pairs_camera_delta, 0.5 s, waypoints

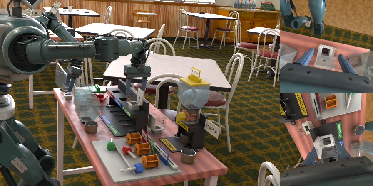R -19 -6 1544, -9 95 31, -92 4 -39, 61. L -391 -35 1886, -32 93 20, -38 -32 87, 80. Base. Camera 667, 8 -95 -31

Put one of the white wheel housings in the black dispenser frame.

R: position x=-2 y=+22 z=+8 rotation rx=-0.1 ry=-0.1 rz=-0.1 grip=-10 | L: position x=-3 y=+14 z=+4 rotation rx=+0.1 ry=+0.0 rz=-0.1 | base forward=+0 left=+0 turn_left=+0.0
